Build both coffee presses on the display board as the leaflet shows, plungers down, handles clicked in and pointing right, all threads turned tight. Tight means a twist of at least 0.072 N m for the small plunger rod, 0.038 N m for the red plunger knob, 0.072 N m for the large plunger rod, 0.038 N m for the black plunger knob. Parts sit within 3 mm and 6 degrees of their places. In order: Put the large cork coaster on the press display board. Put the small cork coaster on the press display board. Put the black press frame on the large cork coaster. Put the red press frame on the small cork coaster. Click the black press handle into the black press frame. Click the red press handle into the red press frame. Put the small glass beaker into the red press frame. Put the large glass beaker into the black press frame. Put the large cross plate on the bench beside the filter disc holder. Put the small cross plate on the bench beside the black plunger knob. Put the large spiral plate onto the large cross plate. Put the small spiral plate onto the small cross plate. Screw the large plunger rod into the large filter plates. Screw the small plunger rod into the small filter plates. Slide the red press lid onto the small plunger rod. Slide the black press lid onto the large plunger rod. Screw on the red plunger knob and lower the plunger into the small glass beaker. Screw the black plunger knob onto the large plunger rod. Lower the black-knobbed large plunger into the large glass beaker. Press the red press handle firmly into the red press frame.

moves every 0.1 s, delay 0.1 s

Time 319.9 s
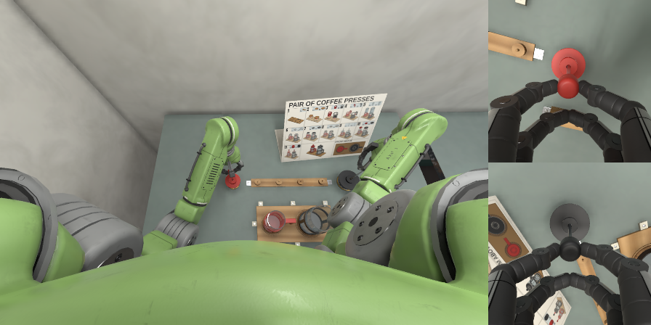C566 R612666315500600499477499403017t519484645i518517646m482504641r482495640e561612258 L482675317501600499406501465017t518515647i518481646m482495642r482504642e451636251 E500566

R500498490501439500500e497504494 L493499492500439500500e496501491
R502499490500439500500e498502495 L495499490500439500500e496501490
R504499490500438500500e499500496 L497499490500438500500e496501491
R506499492500439500500e501496498 L499500490500439500500e497503493
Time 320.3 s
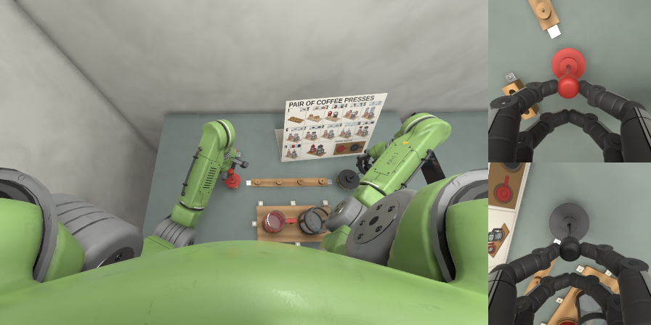C566 R612666311500600500559500419017t519484645i518517646m482504641r482495640e559613256 L480674314500600500466500406017t518515647i518481646m482495642r482504642e450636248 E500566

R506499494500443500500e501490498 L500501491500443500500
R504503496500463500500 L500504494500463500500
R500505498500488500500 L500506497500489500500
R496504501500521500500 L499505502500521500500
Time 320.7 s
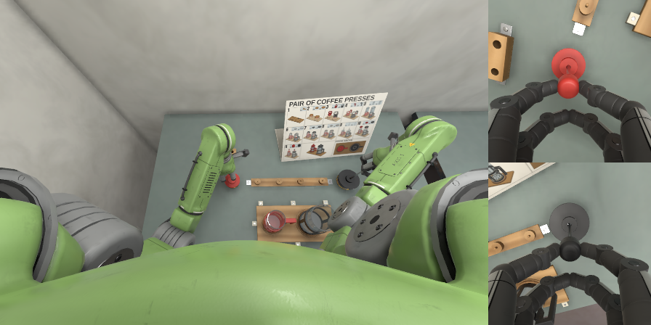C566 R615666309500600500596500471017t519484645i518517646m482504641r482495640e560610256 L480675312500600500530500404017t518515647i518481646m482495642r482504642e449637246 E500566

R493503503500547500500 L498504505500547500500
R492503505500560500500 L498504507500560500500
R494503506500562500500 L500504508499562501500
R495503507499563500500 L503504508499563501500
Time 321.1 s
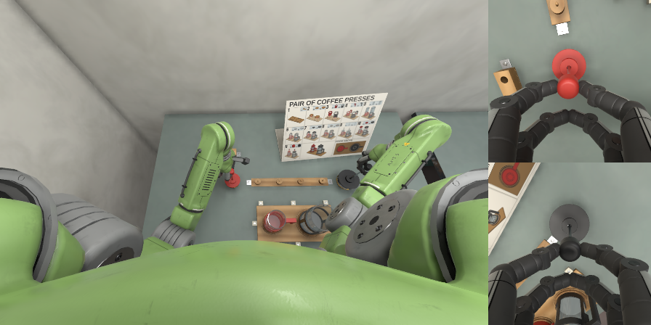C566 R613666312501600501561500421017t519484645i518517646m482504641r482495640e560613256 L480675315501600501468501405017t518515646i518481646m482495642r482504642e450636247 E500566

R497503508499563501500 L505504506500563501500
R499503508500563501500 L506503505500563500500
R501503508500563500500 L507504503500563500500
R504503507499563500500 L508504501500563500500
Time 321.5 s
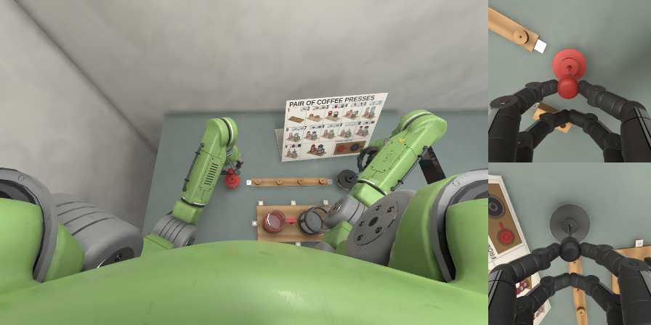C566 R612666315501600500479500402017t519484645i518517645m482504641r482495640e561617258 L482675318501600499407501463017t518515647i518481646m482495642r482504642e451633250 E500566

R505503506500563501500 L509503499500563500500
R507503504500563501500 L509504497500563500500
R508503503500563501500 L508504495501563500500
R509503501500563501500 L507504493501563500500e499491495
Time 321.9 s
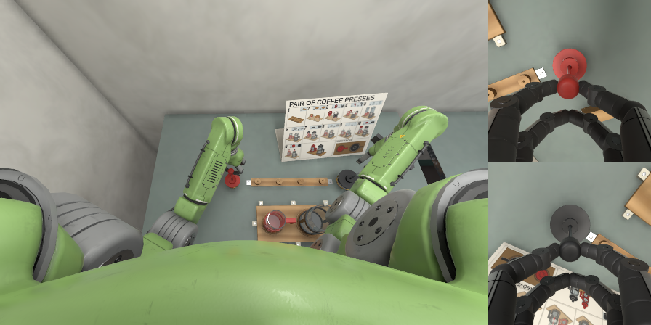C566 R615666318501600499412500453017t519484645i518517645m482504641r482495640e564621262 L486675318500600499412501547017t518515646i518481646m482495642r482504642e452630252 E500566

R509503498500563500500 L507504492500563500500e498491494
R508503496500563500500 L505504490500563500500e497492493
R508503495500563500500 L503504489500563500500e496493491
R507503493500563500500 L500504489500563500500t500466480i500550464m500534474r500465473e495492490
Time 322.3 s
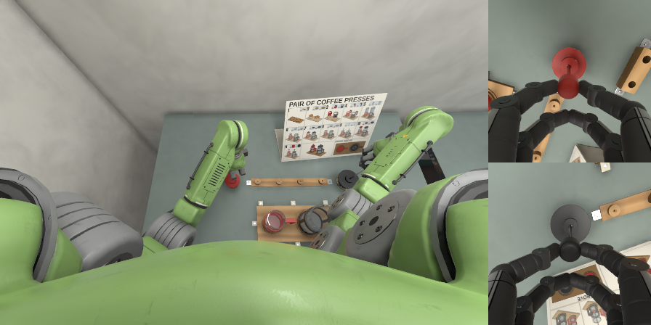C566 R618667318500600500407500537017t519485645i518517645m482504641r482495640e567624264 L489675316499600500479500598017t518515647i518481646m482495642r482504642e452626250 E500566

R505503491500563500500 L499504489499563499500
R503503490500563500500 L497504489499563499500
R502503489500563500500e500508495 L495504489499563500500
R500503489500563500500e497503493 L493504491500563500500e496495493
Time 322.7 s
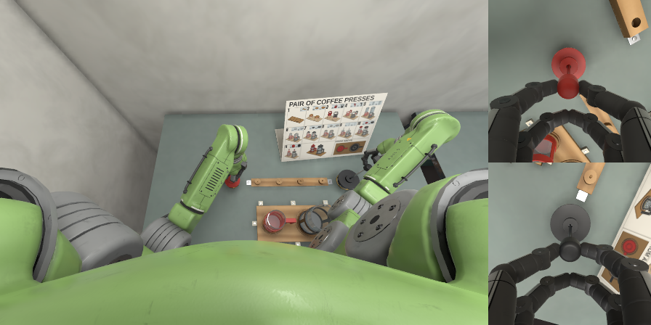C566 R621667315500600500469500595017t519485645i518517646m482504641r482495640e568627264 L488675312499600500562500579017t518515646i518481646m482495642r482504642e450623247 E500566

R498503489500562500500 L491504492499563500500e494495490
R496503490500562500500 L490504494499563499500e495493491
R494503490499563500500 L490504496499563500500
R492503492499563500500 L490504498499562500500
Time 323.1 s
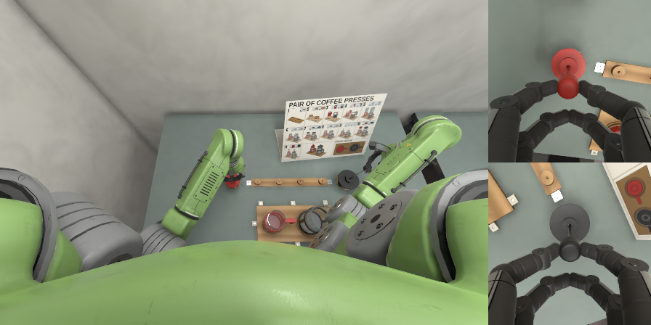C566 R620667312500600501553499585017t519485645i518517646m482504641r482495640e567630262 L485676310500600501600500503017t518515646i518481646m482495642r482504642e448620243 E500566

R491503494499563500500 L490504500499562500500
R490503496500563500500 L490504502499563500500e500497499
R490503497500559500500 L492504503499560500500
R493503498499538500500 L495504502499539501500
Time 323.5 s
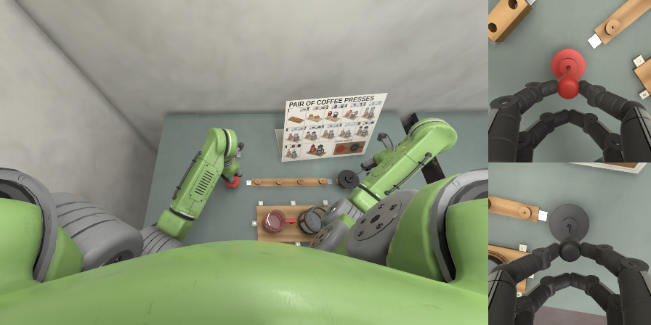C566 R617667310501600501599499515017t519484645i518517646m482504641r482495640e565633260 L482675311501600501568500426017t518515646i518481646m482495642r482504642e447617241 E500566

R497503498499516501500 L497504500499516501500
hold
hold
R499499499 L499499498
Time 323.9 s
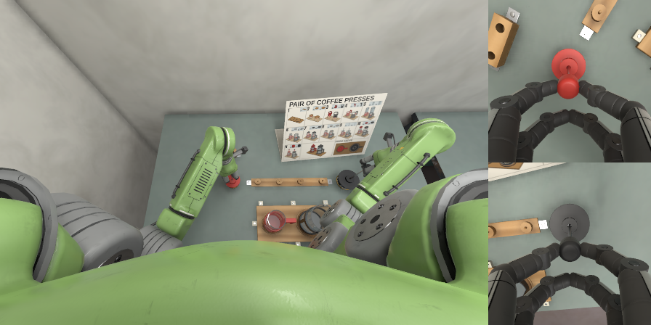C566 R616667310500600501600500492017t519484645i518517646m482504641r482495640e564633260 L481675312501600501549500413017t518515646i518481646m482495642r482504642e447616242 E500566

R499495499499497500500 L500496498499497500500
R503495499500477500500 L502496496500477500500
R506497499500454500500 L505497495500454501500
R508498500500442500500 L507499494500442501500
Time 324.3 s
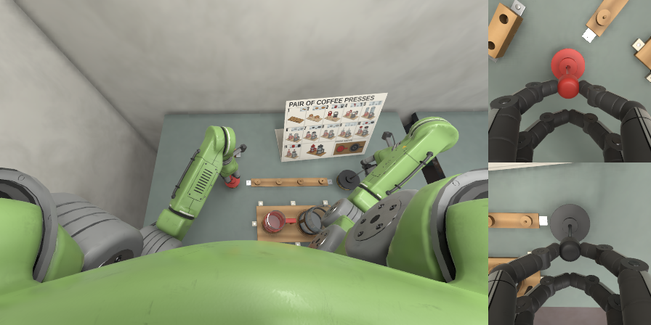C566 R616666309500600500599500513017t519484646i518517646m482504641r482495640e564631259 L481674310500600500566500425017t518515647i518481646m482495642r482504642e447616241 E500566

R507498503500439500500 L508499496501439500500
R506499505501439500500 L508499498501438500500
R505499507501439500500 L508499500500438500500
R503499507501438500500 L508500502500439500500
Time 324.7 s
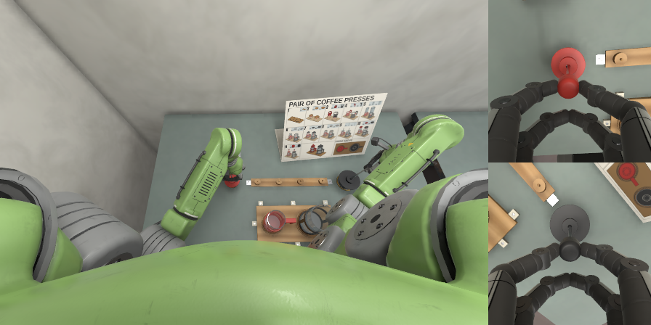C566 R620666311499600500555500584017t519484646i518517646m482504641r482495640e566627261 L485674309499600500600501501017t518515647i518481646m482495642r482504642e447620242 E500566

R501498508501438499500 L508500503500439500500
R499499508501439499500 L506499505500439500500i500549465
R498498508500439500500 L504499506501438500500
R495498507500439500500 L502500508501438500500
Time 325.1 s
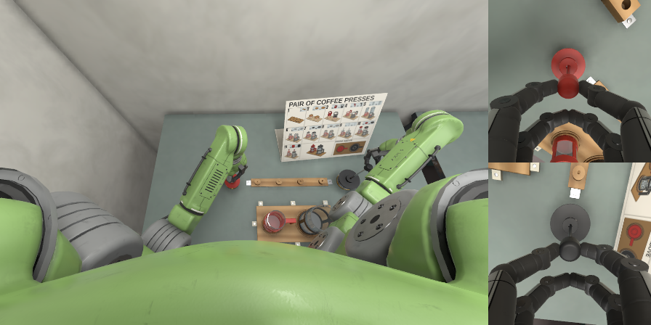C566 R620666315500600500471500596017t519484646i518517646m482504641r482495640e567623262 L488674311499600499564501577017t518515647i518481646m482495642r482504642e449624245 E500566

R493498506500439500500 L501500508500438500500
R492499505500438500500 L498499508500439500500
R491499504500438500500 L496499508500439500500
R490499502501439500500 L495499507501439500500
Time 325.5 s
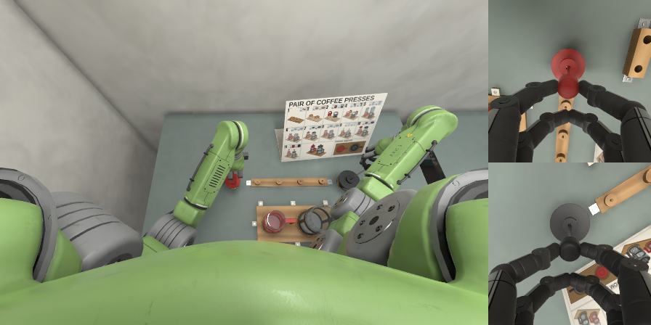C566 R618666317500600499408500539017t519484646i518517646m482504641r482495640e567620263 L488674315499600499482501598017t518515647i518481646m482495642r482504642e451628249 E500566

R489499499500439500500 L493499506500438500500
R490498497500439500500 L492499504500439500500
R490498495500439500500 L490500503500439500500
R491499494500439500500 L490500501500439500500
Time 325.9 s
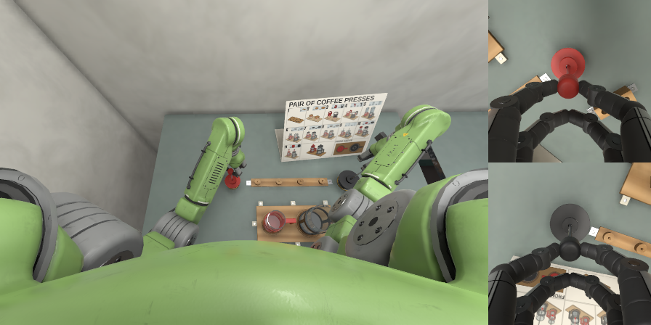C566 R614666317500600499411500455017t519484646i518517646m482504641r482495640e564616262 L486674317500600499413500550017t518515647i518481646m482495642r482504642e452632251 E500566

R492499492500439500500e492482491 L490499499500439500500e500506501
R494499491500438500500e493487491 L490499497500438500500e498506497
R496499490500439500500e494496492 L490499495500438501500e497505495
R498499490500439500500e496505494 L492501493500439501500e497503494
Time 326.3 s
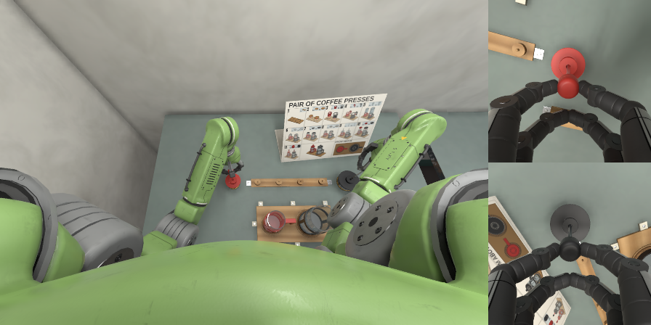C566 R612666315500600499477499403017t519484646i518517646m482504641r482495640e561612258 L482675317501600500406501465017t518515647i518481646m482495642r482504642e451635251 E500566

R500498490500439500500e497503495 L494499492500439500500e496500492
R502499490500438500500e498502496 L495500491500439500500e496500491
R504499491500439500500e499495496 L496499490500439500500e496502492
R506499492500438500500e501489497 L499500489500438500500e497504493
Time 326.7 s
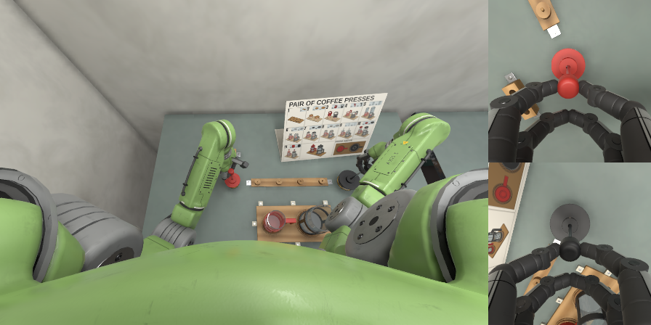C566 R612666311501600500559499419017t519484646i518517646m482504641r482495640e559613256 L480674314500600500465500406017t518515647i518481646m482495642r482504642e450635248 E500566

R506499494500442500500 L500500490500442500500
R504503496500463500500 L501503494500463500500
R501505498500489500500 L500506498500489500500
R496504501500522500500 L499506503500522500500
